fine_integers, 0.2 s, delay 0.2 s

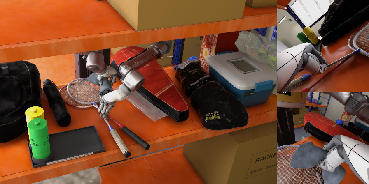R 481 -146 75, -26 -6 -96, -24 97 0, 12, tips 15 28 135, 26 55 136, 7 57 138, -12 53 131. L 680 -232 30, 1 -28 -96, -10 95 -28, 0, tips 18 -45 132, 25 -55 135, 7 -54 136, -11 -53 131. Base. Camera 1938 -734 1064, -73 40 -55, 45 89 5
48127,-14648,7514,3426,-28519,469,1234,1472,2751,13466,2644,5534,13612,733,5677,13820,-1178,5325,13091,67957,-23226,3041,1644,-31052,4433,0,1783,-4529,13241,2453,-5511,13546,681,-5445,13592,-1122,-5284,13051,0,0,0

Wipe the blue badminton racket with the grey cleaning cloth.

50083,-16792,4037,3099,-28929,364,0,2150,7905,11054,1727,2706,12110,486,3681,12701,-1134,4754,12812,67954,-23209,2378,1654,-31018,4359,0,1704,-4690,13206,2353,-5104,13395,628,-4980,13414,-1121,-5315,13074,2,5,-4
